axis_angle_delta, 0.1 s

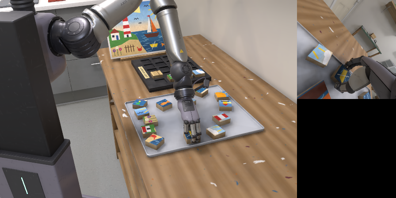R 48 -504 24, 0 0 -100, -92 -39 0, 42, tips 13 11 104, 20 66 105, 5 66 106, -8 34 55. Base. Camera -721 -599 610, 83 25 -51, 26 -96 -5

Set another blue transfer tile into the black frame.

position: -0.1 0.0 0.5; gripper: 2.5; thumb: 0.1 1.7 -0.3; index: -0.1 -0.8 -0.1; middle: 0.0 -0.8 -0.3; ring: 0.0 0.0 -0.1
